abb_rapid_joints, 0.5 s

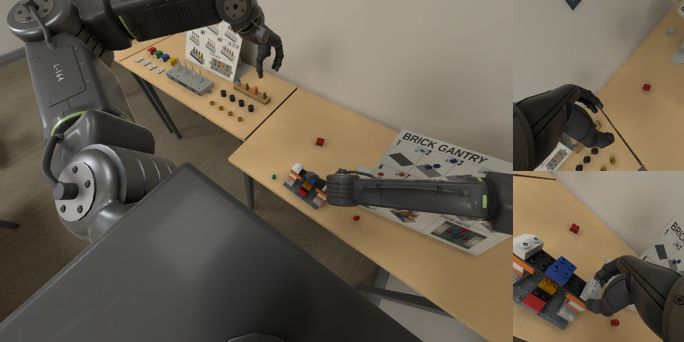R joints 94 14 -127 116 40 -74 127, 436 -17 890, 0 1 -100, 100 -10 0, 26, tips 13 18 104, 20 57 105, 6 57 105, -8 36 47, -18 35 43. L joints 118 74 -108 113 82 -64 32, 511 311 1133, 0 0 -100, -98 17 0, 44, tips 13 -11 105, 20 -67 105, 5 -68 105, -8 -33 55, -18 -33 50. Torso joints 772. Base. Camera 105 41 1423, 38 29 -88, 61 -79 0
T_ROB_R: MoveAbsJ [93.8,13.7,-126.9,116.3,40.2,-74.4,127.0], vmax, fine, tool0;
T_ROB_R: g_MoveTo 26.2;
T_ROB_R: Set_thumb [12.7,18.4,104.4];
T_ROB_R: Set_index [20.2,57.1,105.5];
T_ROB_R: Set_middle [6.1,57.4,105.4];
T_ROB_R: Set_ring [-8.1,36.2,47.2];
T_ROB_R: Set_little [-18.4,35.2,42.9];
T_ROB_L: MoveAbsJ [118.0,74.0,-107.6,113.5,81.6,-63.5,32.5], vmax, fine, tool0;
T_ROB_L: g_MoveTo 44.1;
T_ROB_L: Set_thumb [12.5,-10.8,104.6];
T_ROB_L: Set_index [20.2,-67.0,105.4];
T_ROB_L: Set_middle [5.2,-67.9,105.3];
T_ROB_L: Set_ring [-8.4,-33.5,55.4];
T_ROB_L: Set_little [-18.0,-33.0,49.9];
Set_torso [771.7];
Set_base [0.0,0.0,0.0];

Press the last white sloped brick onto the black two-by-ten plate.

T_ROB_R: MoveAbsJ [93.4,13.6,-127.5,116.1,39.6,-74.2,127.4], vmax, fine, tool0;
T_ROB_R: g_MoveTo 11.7;
T_ROB_R: Set_thumb [15.0,39.6,98.3];
T_ROB_R: Set_index [19.1,45.7,102.5];
T_ROB_R: Set_middle [4.9,46.8,101.1];
T_ROB_R: Set_ring [-8.2,36.4,47.2];
T_ROB_R: Set_little [-18.2,35.2,42.8];
T_ROB_L: MoveAbsJ [118.1,73.9,-107.5,113.5,81.7,-63.6,32.5], vmax, fine, tool0;
T_ROB_L: Set_thumb [12.6,-10.8,104.6];
T_ROB_L: Set_index [20.2,-67.2,105.4];
T_ROB_L: Set_ring [-8.4,-33.5,54.9];
T_ROB_L: Set_little [-17.4,-33.2,49.4];
Set_base [-0.1,0.0,0.0];
